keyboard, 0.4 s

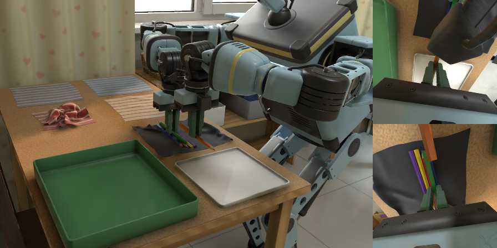R -22 473 1049, 0 100 -1, -86 0 -52, 11. L 45 418 914, 2 100 0, 85 -1 52, 10. Base. Camera 506, 2 40 92, 100 -5 0

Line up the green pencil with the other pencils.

R> f3 x2 L> x2
